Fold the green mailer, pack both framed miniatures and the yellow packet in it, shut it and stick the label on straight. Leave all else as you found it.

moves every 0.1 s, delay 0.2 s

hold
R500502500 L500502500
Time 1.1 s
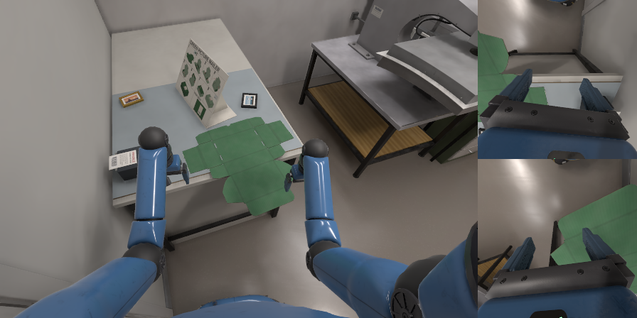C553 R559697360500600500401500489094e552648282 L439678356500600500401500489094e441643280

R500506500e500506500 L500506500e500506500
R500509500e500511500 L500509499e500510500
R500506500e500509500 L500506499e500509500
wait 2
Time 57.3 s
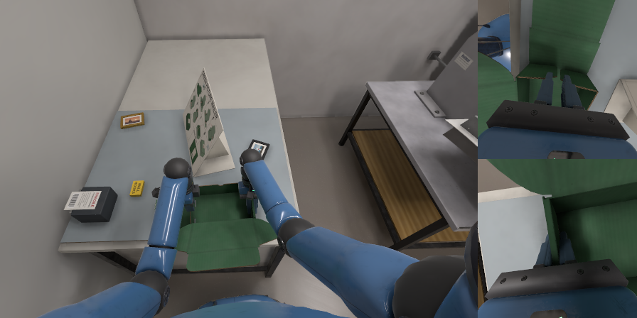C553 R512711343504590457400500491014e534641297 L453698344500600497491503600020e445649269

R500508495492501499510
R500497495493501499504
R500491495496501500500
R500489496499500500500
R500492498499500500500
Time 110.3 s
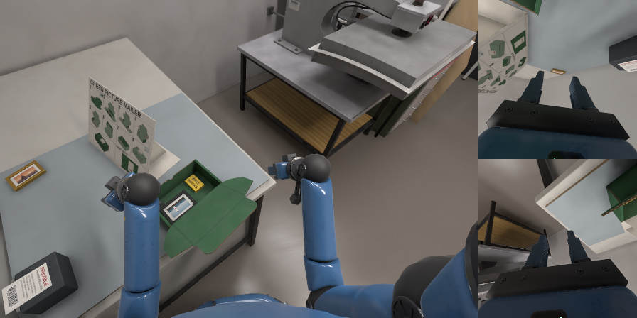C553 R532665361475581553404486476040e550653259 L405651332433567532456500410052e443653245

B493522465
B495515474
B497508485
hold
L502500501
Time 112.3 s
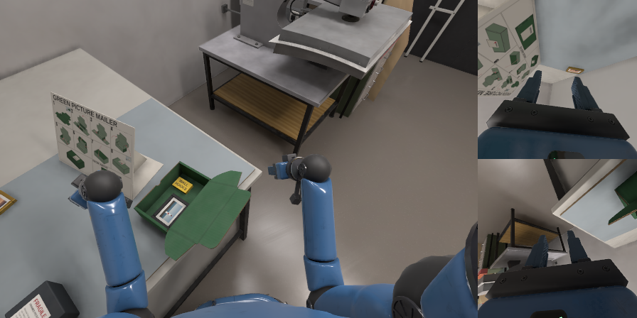C553 R532665361475581553404486476040e549653258 L383651334433567532456500410060e439653250

L445498503
L445498504
L445498504
L445498504
L446498504
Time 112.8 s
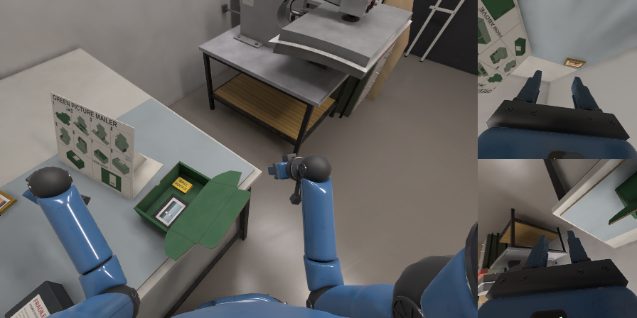C553 R532665361475581553404486476040e549653258 L350651337433567532456500410060e428650260

L446498503
L446498503500501500500
L445497504
L445497504
L446498504
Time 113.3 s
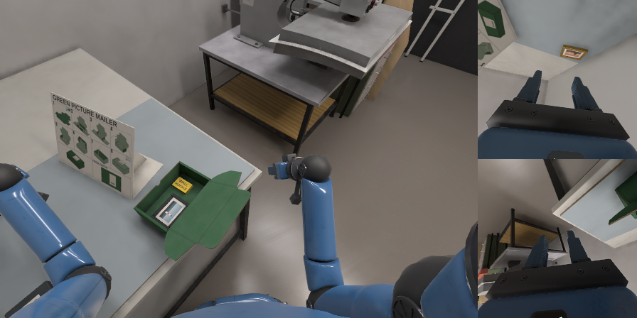C553 R532665360475581553404486476040e549653258 L320650339434567532456500410060e411643269

L446498504
L446497504
L448497504
L453498503
L460498503
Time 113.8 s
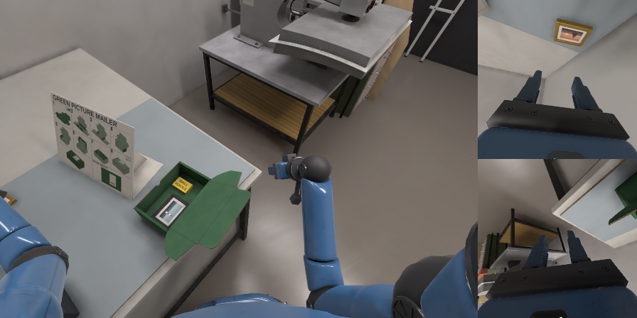C553 R532665360475581553404486476040e549653258 L290649341434567533456500410060e392628276

L468497503
L482498502
hold
L501499500
hold
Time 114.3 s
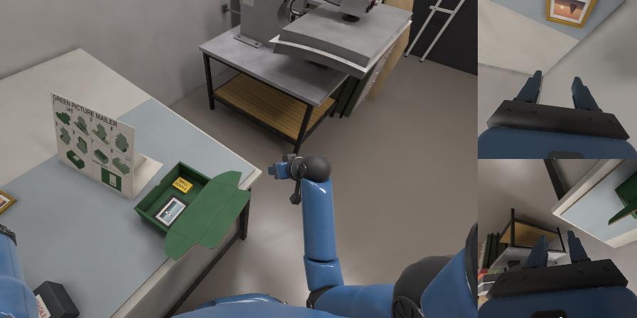C553 R532665361475581553404486476040e550653258 L271649343434567533456500410060e377610280

hold
R500503500e500503500 L500503500e501504500
R500509500e500509500 L500509500e501510500
R500515500e500516500 L500516500e500517500
R500521500e500520500 L500521501e500521500
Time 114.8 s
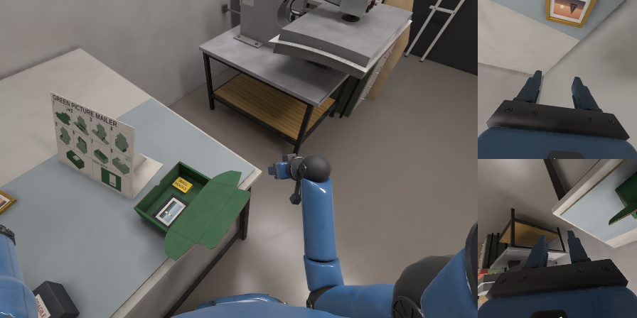C553 R532665361475581553404486476040e549653258 L271649343433567533456500410060e377610281

R500525500e500522498 L500525501e500522500
R500526500e500522498 L500525500e500522500
R500524500e500521498 L500523500e500522499
R500522499e500521499 L500522499e500522499
R500520499e500521500 L500520500e500522500
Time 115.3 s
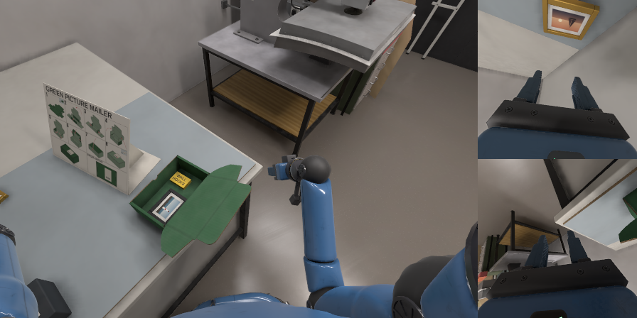C553 R532666361475581553404486476040e549653257 L271650343434567533456500410060e377610280

R500520500e500521501 L500520500e500522500
R500521500e500521500 L500521500e500522500
R500521500e500521500 L500521500e501522499
R500520500e500521500 L500520500e501522499
R500521500e500521500 L500520500e501522500
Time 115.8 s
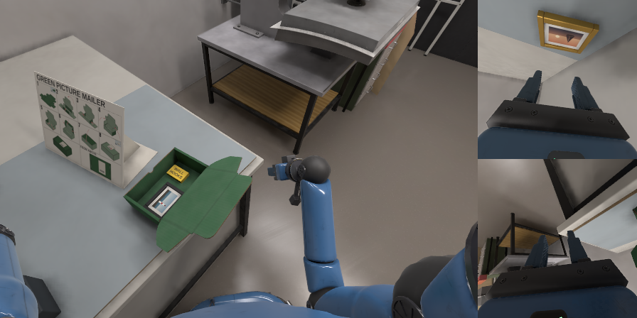C553 R532666361475581553404486476040e549653257 L271650343433567533456500410060e377610281

R501521500e500521500 L500521500e500522500
R501520500e500521501 L500520500e500522499
R500516500e500521502 L500516500e501522499
R500510500e500515503 L500510500e501517499
hold
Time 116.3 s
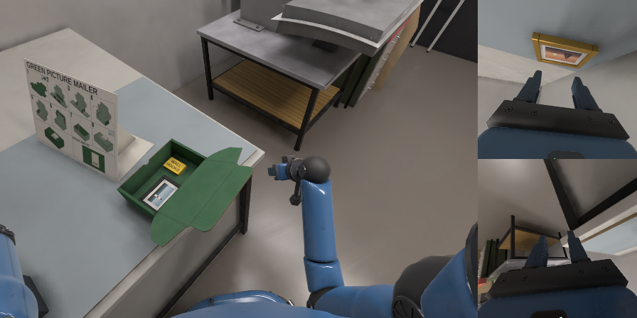C553 R532666361475581553404486476040e549653257 L271650343434567533456500410060e377610281

hold
hold
hold
hold
L497510499500501500500
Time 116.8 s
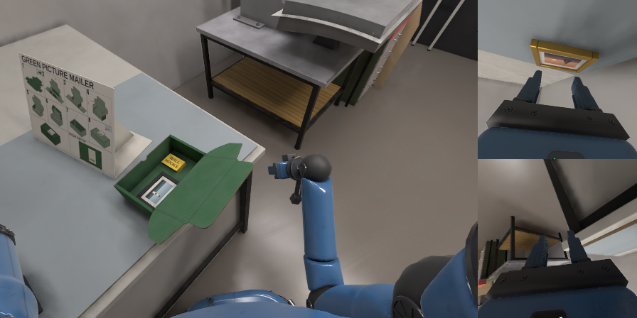C553 R532665361475581553404486476040e549653258 L271648343433567533456500410060e377610281

L495519499
L496518499
L499513499
L500508500
L500505500
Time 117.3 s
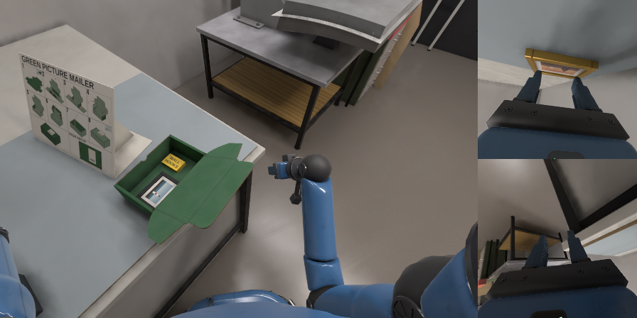C553 R532665361475581553404486476040e549653258 L269654343434567533455500411060e375607281

hold
hold
hold
hold
hold
L500500499
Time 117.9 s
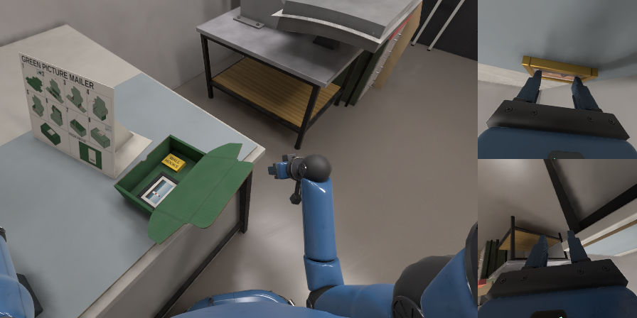C553 R532665361475581553404486476040e549653258 L269657343434567533455500411060e375606281

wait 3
L501501500
L501502500
L502502499
L504503498499500498500
L509504496498500496500
L516505494497500494500
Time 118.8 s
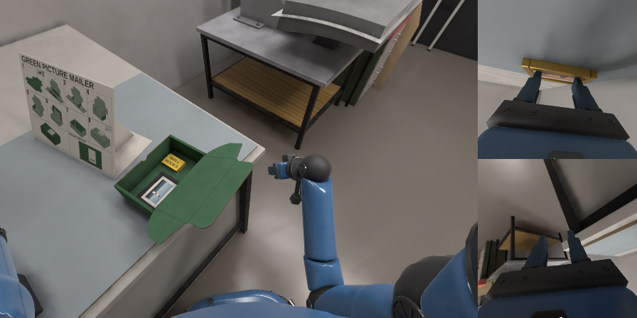C553 R532665361475581553404486476040e549653258 L269658343434567534455500411060e375607281

L522506491496500491500
L527507489494500489500
L530507488494500488500
L531507488494500487500
L531508488494500487500
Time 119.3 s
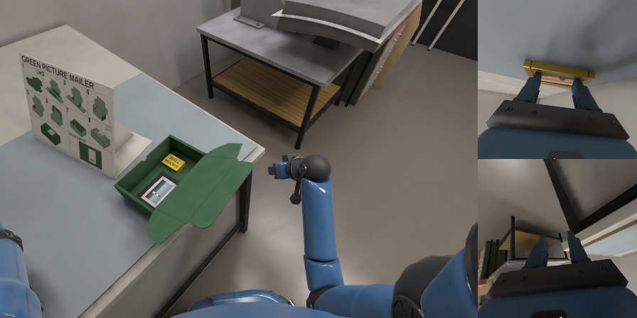C553 R532665361475581553404486476040e549653258 L278658339442576529455500411060e379614279

L531508488494500487500
L531508488494500487500
L532508488494500487500
L533508488493500487500
L532507488494500487500
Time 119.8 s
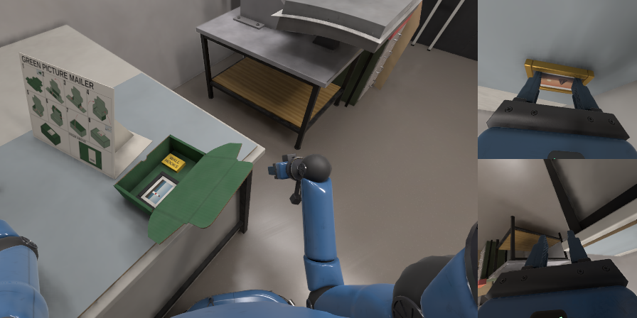C553 R532665361475581553404486476040e549653258 L293659333459589521455500411060e383620277

L529507488494500487500
L526506489494500489500
L521506492496500491500
L516505493497500493500
L510505496
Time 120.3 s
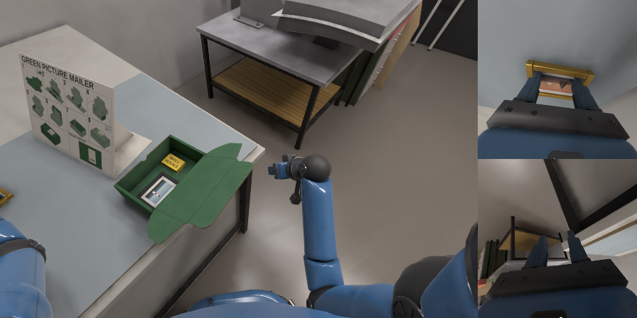C553 R532665361475581553404486476040e549653258 L309659327478597511455500411060e386623277

L505504498
L502504499499500498500
hold
hold
L499492500500497498534
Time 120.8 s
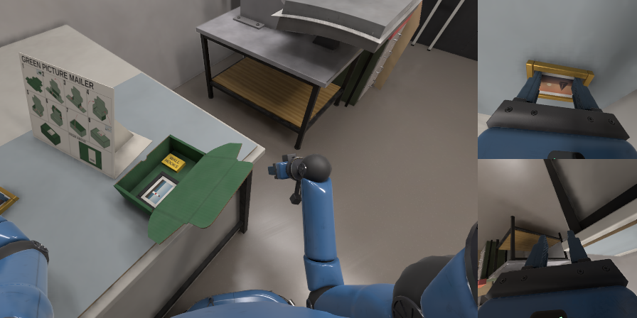C553 R532665361475581553404486476040e549653258 L313660325483598508455500411060e386623277

L497481501501492496500
L496479502503483494500
L498486500503475491500
L499491500503472489500
L499491500504471489500
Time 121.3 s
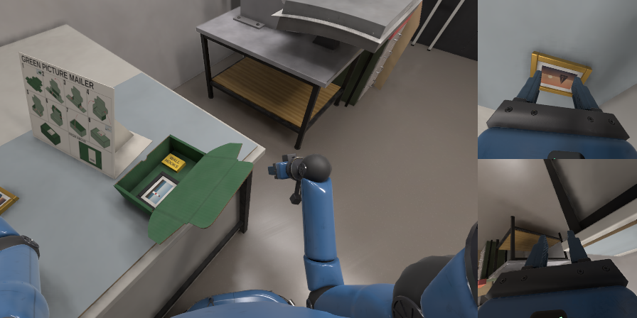C553 R532665361475581553404486476040e549653258 L312654325488599508468504405060e383619278

L499491501504471490500
L498490501504472490500
L498490501504472490500
L498490501503472490500
L498491501503472489500
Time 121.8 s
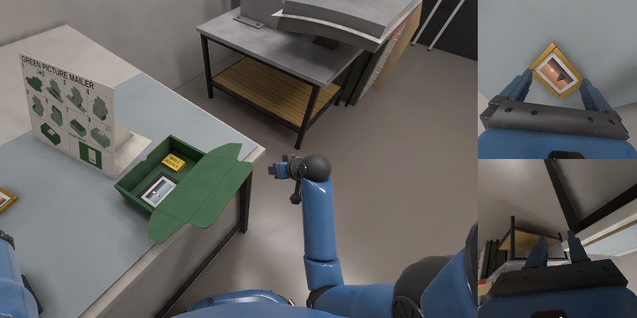C553 R532665361475581553404486476040e549653258 L311649325503599512523511403094e376610278

L498491501504471489500
L498492501504471490500
L498494501504472490500
L498497501503475491500
L498501502503479492500
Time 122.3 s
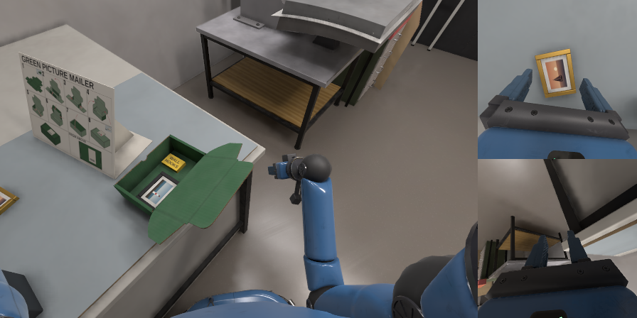C553 R532665361475581553404486476040e549653258 L310644326513596523571507430094e371605276

L498512501502488496500
L499521500501496499500
L500516500
hold
hold
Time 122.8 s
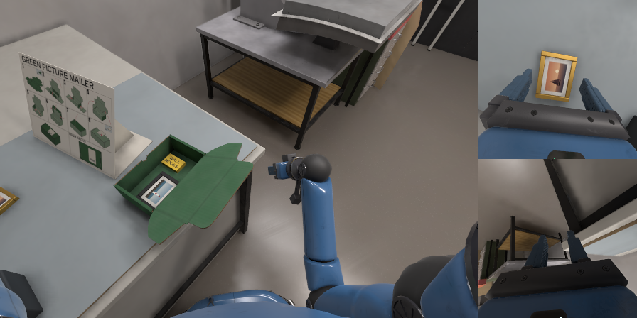C553 R532665361475581553404486476040e549653258 L309648327515594532590500455094e371606274

hold
hold
L501508500501500504500
L502516499502500509500
L503518499504500510500
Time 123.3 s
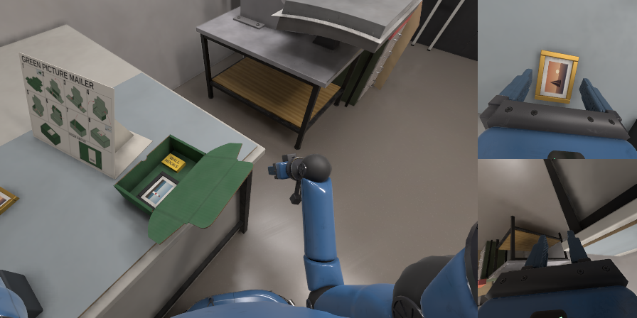C553 R532665361475581553404486476040e549653258 L309650327515594532589501455094e371607273

L502515499505500510500
L500511499503500506500
L499508500
L497504502
L496503502
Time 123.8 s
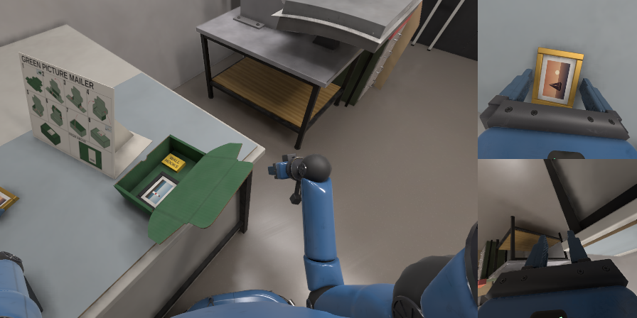C553 R532665361475581553404486476040e549653258 L310658326501593538588517456094e379620270

L497502501498500496500
L499503500496500492500
L500504500495500490500
L501505500495500490500
L501503500497500494500
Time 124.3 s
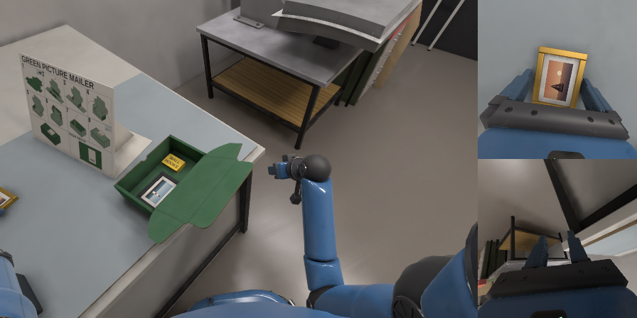C553 R532665361475581553404486476040e549653258 L308660327506594535589510456094e376615271

hold
hold
L500499499500500500460
L500499500500500500460
L500500500500500500460
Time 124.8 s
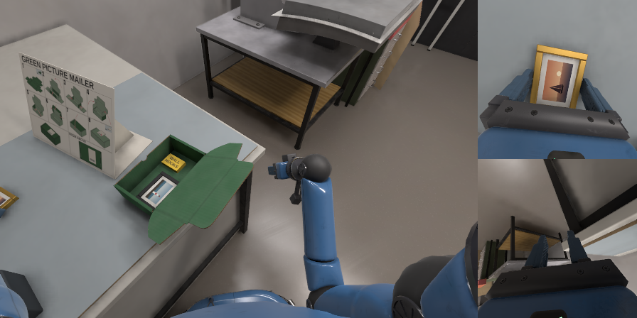C553 R532665361475581553404486476040e549653258 L309661327515594530589500455094e371607274

L500500500
L500500500500500500490
L500500500500500500490
L500499500500500500490
L501494499
L501487499
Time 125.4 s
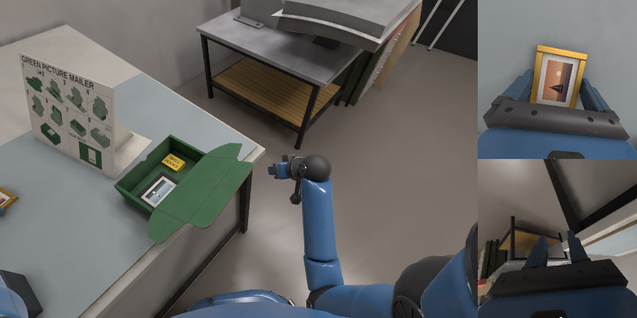C553 R532665361475581553404486476040e549653258 L309661327515594530589500455089e371607274

L501478499
L501473500
L500480500
hold
hold
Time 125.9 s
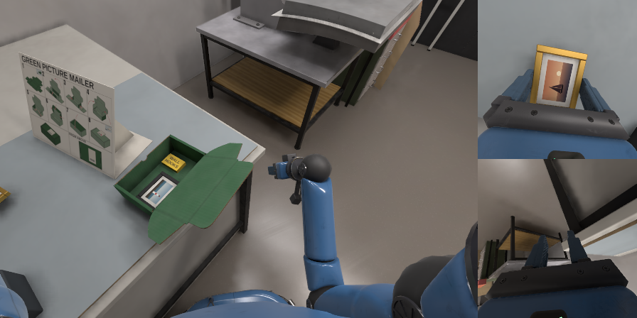C553 R532665361475581553404486476040e549653258 L309652327515594530589500455089e371607274

hold
hold
R500495499e500496500 L501495499e501497500
R500488499e500488500 L501488499e501489500
R500481500e500481500 L500480500e500481500
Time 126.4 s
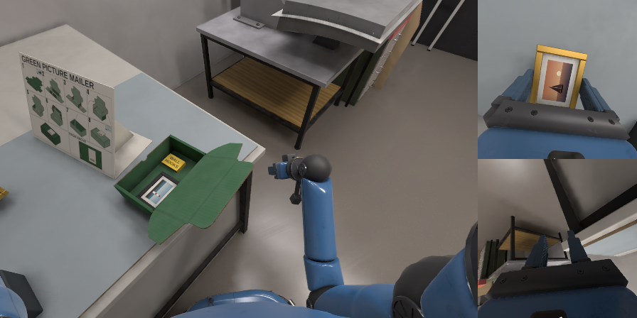C553 R532665361475581553404486476040e549653258 L309651327515594530589500455089e371606274

R500476500e500479502 L500474500e500478500
R501474500e500479503 L500473500e500479500
R501477500e500480501 L500478500e500480500
R500480500e500480500 L500480500e500480500
R500482499e500480499 L500481500e500481500
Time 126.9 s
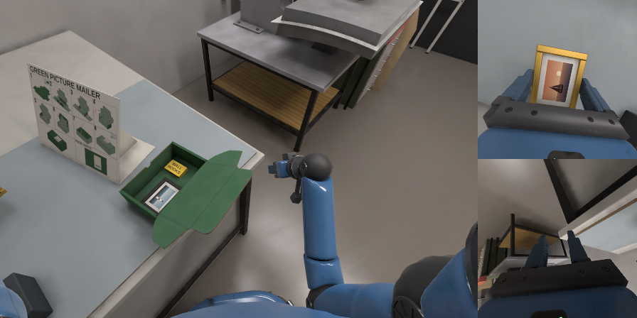C553 R532663361475581553404486476040e549654259 L309649327515594530589500455089e371607274

R500482499e500480499 L500480500e500481500
R500481500e500480500 L501480499e500481500
R500481500e500480499 L501481499e501481500
R500486500e500480497 L500486500e501482500
Re500489497
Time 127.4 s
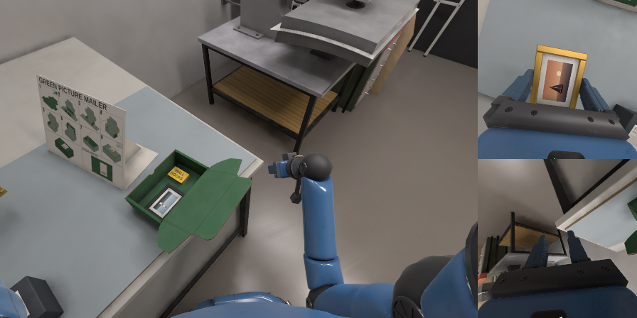C553 R532663361475581553404486476040e549654259 L309650327515594530589500455089e371607274

hold
hold
hold
hold
L519499502
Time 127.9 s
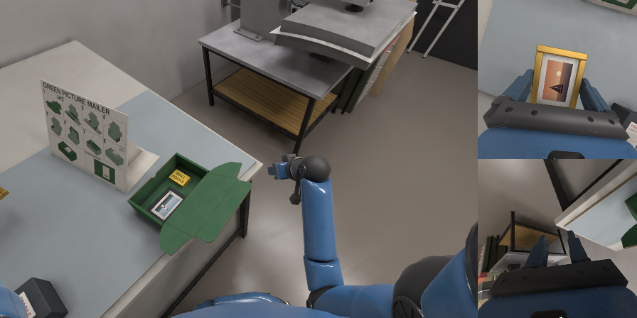C553 R532665361475581553404486476040e549653258 L309651327515594530589500455089e371606274

L538501504501500501500
L548503506503500504500
L550502507505499506500
L552502507505498507500
R501499499 L554502507505498507500
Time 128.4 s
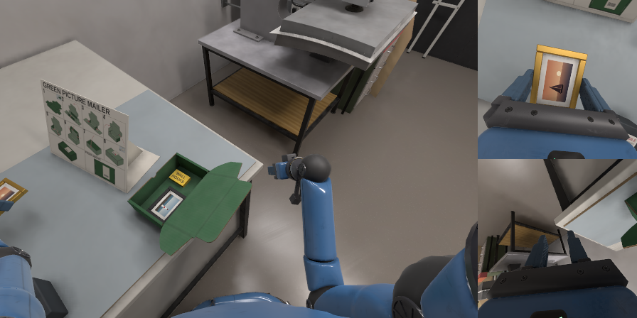C553 R532665361475581553404486476040e549653258 L325652329511594533590505456089e381621272

L555503508505499505500
L556503508504500503500
L556502507503501502500
L556503507503501501500
L556503507503502500500
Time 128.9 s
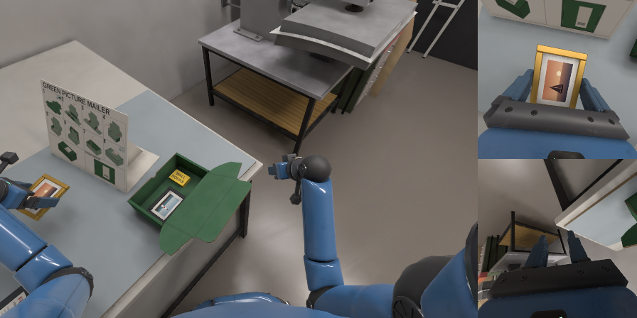C553 R532665360475581553404486476040e549653258 L354653333500591541589518459089e405641267

L557503507502502499500
L557502507501502498500
L557502506501503497500
L557503506500503496500
L557503507500503496500
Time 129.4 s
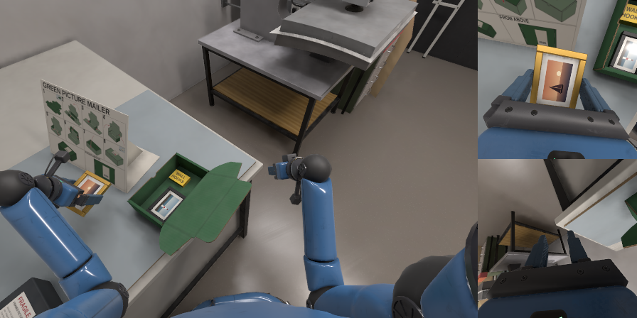C553 R532665360475581553404486476040e549653258 L384655336502589545588519457089e423649260

L556503507499504497500
L556503506499504497500
L556503505498503497500
L555503505498503497500
L545508504498503498500
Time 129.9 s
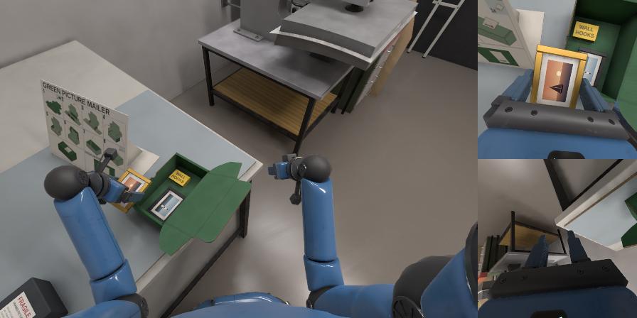C553 R532665360475581553404486476040e549653258 L415657339510590543587514452089e434652255

L534514504499502498500
L521525502497502498500
L511535499493502497500
L505537498492502497500
L501533498493502497500
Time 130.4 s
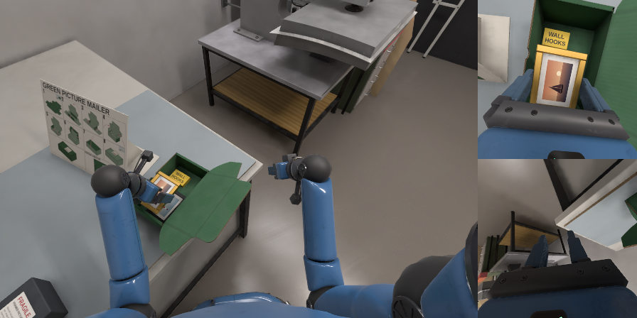C553 R532665360475581553404486476040e549653258 L434666340515592537585508447089e439653251

L500524499496502498500
L500515499
L500508499
L500504499500500500510
hold
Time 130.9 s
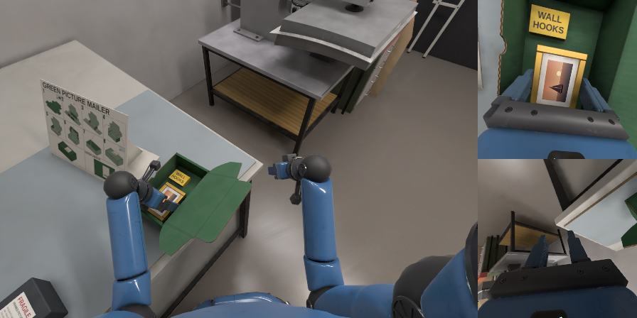C553 R532665360475581553404486476040e549653258 L435680340519594528583500445089e440653250

L500500500
hold
hold
hold
R500495499499508509494 L500494500
R500490497498516518500 L500486500
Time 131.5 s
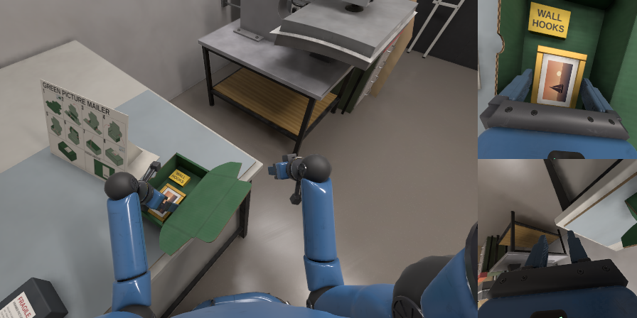C553 R532665360475581553404486476040e549653258 L435681340519594528583500445094e440653250

R501489496497519522500 L500475500
R501489496497519522500 L500467500501499501460
R502488497498519521500 L499463501506498502460
R502488497498519521500 L497464501511498505460
R501488496498519521500 L492472500514505510500
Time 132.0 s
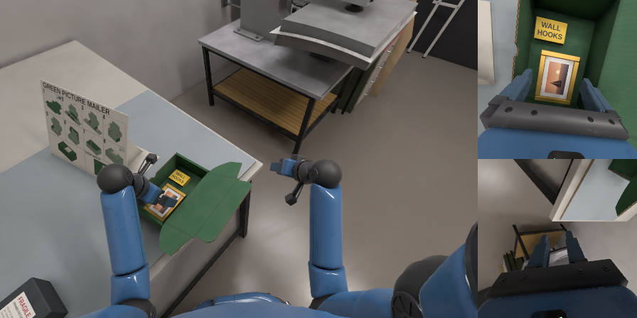C553 R532660359467574558410457502034e550654254 L435671340518594529584501445094e439652253

R501488496497519521500 L489481500517512514460
R502488497497519522500 L487486500518516517464
R503489497498519522500 L486488499518518519500
R503489497498519521500 L485488499519519519500
R503489497497519521500 L485488498519519518500
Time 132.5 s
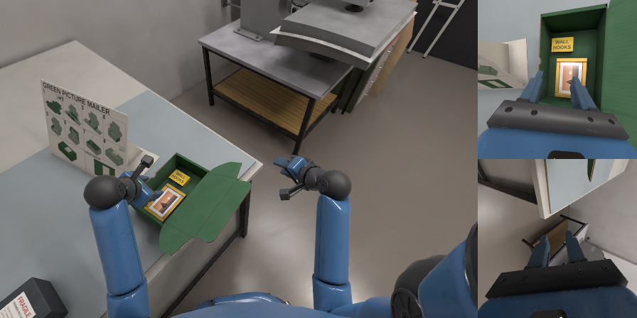C553 R533653357462561570445425536034e549654246 L430657340506583556568537437054e441653245

R503488497498519521500 L486488498519519519500
R503489497498518520500 L487487498519518519500
R502493498499511512500 L488487498518518519500
R500498500500504504500 L489488498517517517500
L493493499511510511500
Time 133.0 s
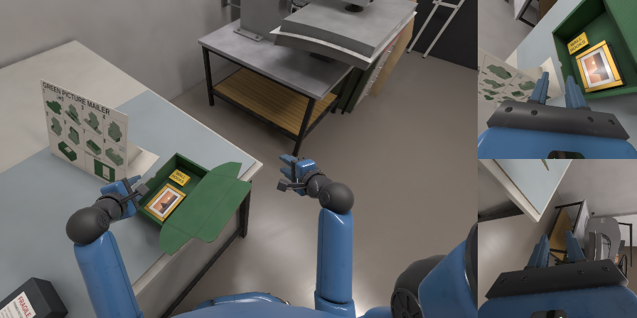C553 R535647356467550580491414550034e549653238 L422650339505560580526577441034e446653229

L497498500
L500500500500501501500
hold
hold
hold
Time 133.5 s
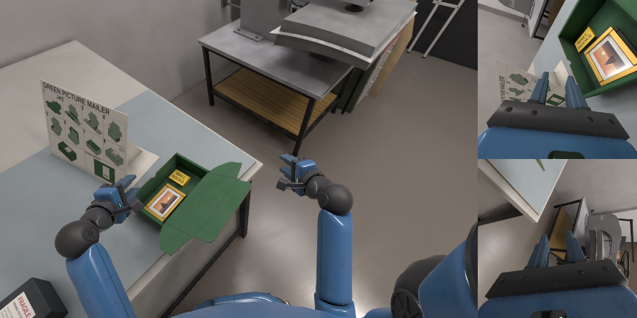C553 R535647356467549581493414550034e549653236 L420647339508550586507586450034e450652224

B500496505
B499490514
B499482525
B499474534
B499467543
B498461551
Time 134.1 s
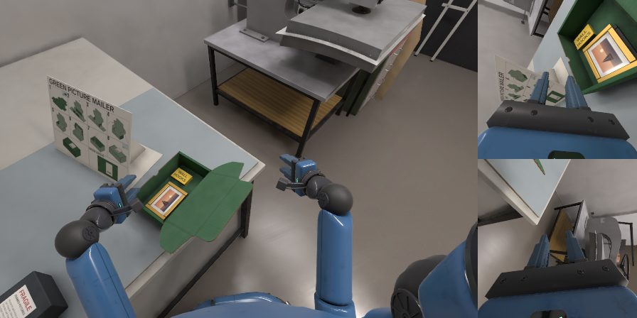C553 R535647356468550581492414550034e550653236 L420648339508550586508586450034e451652225

B499457558
B499453563
B500449568
B499447572
B500445574
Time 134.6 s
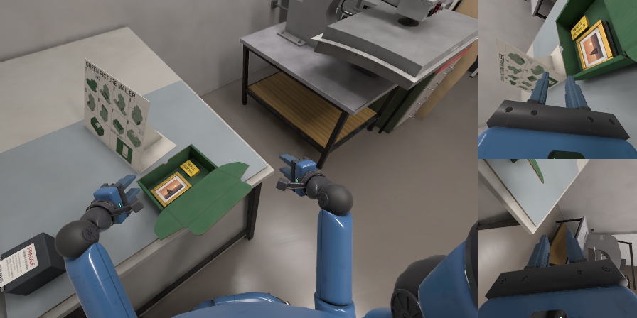C553 R535647356467549581493414550034e549653237 L420647339508550586508586450034e450652225

B500445575
B500445574
B499447571
B499450567
B499454563
